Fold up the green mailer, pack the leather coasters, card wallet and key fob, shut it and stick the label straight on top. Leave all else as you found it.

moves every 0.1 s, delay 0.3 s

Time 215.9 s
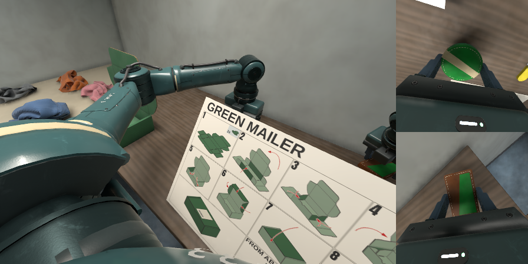C540 R636599324543589515533500406063e606537243 L536596362500600500574499433086e463548348 E542540

R508487478499497501500 L466489521
R509488478500497500500e512490476 L464489514
R509488478500497500500e510487475 L462489504
R509488478500497500500e509489476 L462492491501500501500
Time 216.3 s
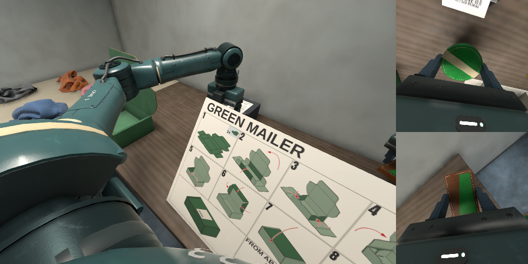C540 R639593315542589517536500407063e612532234 L522591372500600499574499433086e453545348 E542540

R509488478500498500500e509493475 L465494481
R509488477500498500500 L469496475
R509488477500497500500 L471497471
R509489478499497500500 L471497470
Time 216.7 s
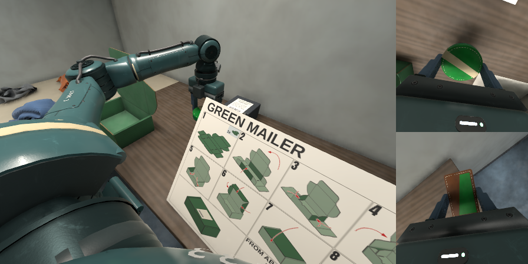C540 R643588306542589519540500408063e617527223 L507587372500600500574500433086e440543345 E542540

R509488478500497500500 L471497470
R509488477500497500500 L471497470
R508488477 L472497470
R507488477499498500500 L471497470
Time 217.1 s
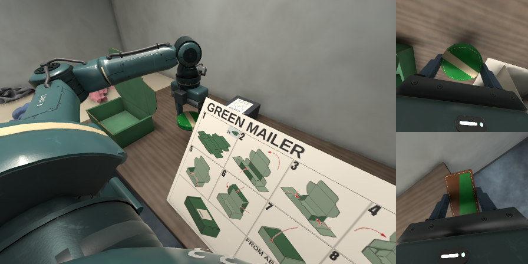C540 R646584296541589520544500410063e620525212 L494586361500600500574501433086e425543339 E542540

R506487477499497500500 L469498472
R505486477500497500500e500494475 L466497479
R503486477500497500500 L463497487
R501486478500497500500 L462498501
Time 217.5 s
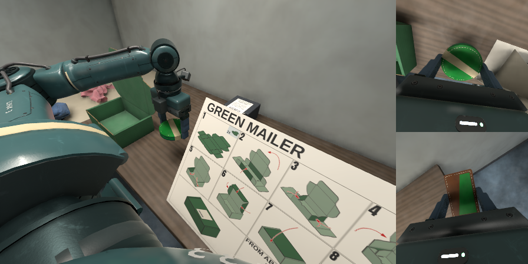C540 R649579288540589521547500412063e622524202 L484585349500600500574500433086e412542330 E542540

R500486478500497500500 L463498513
R499487477 L466499523e488501483
R498486478500498500500 L468500528
R496485478500497500500 L470500530
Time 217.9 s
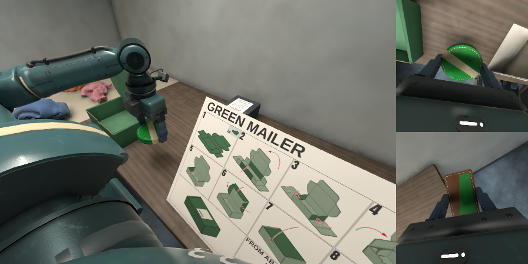C540 R650572277539589523551500414063e622522191 L467584345500600500574500433086e399540317 E542540

R495485479500497500500 L470499529
R494485479499497500500 L470499529
R492485479499497501500 L470499529
R492485479500498501500 L470499529
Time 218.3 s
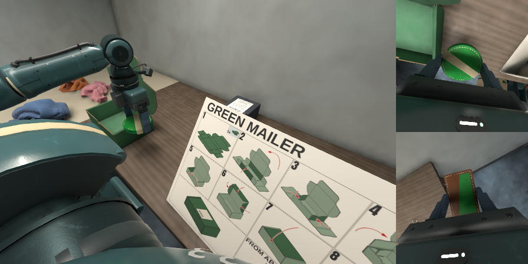C540 R649567268538589525555500416063e621523181 L454584357500600499574499433086e396540311 E542540

R492485480500498500500 L470499529501499501500
R491485480500497500500 L470500529e503503506
R491485480499497500500 L470500529
R491485480500497500500 L471499529
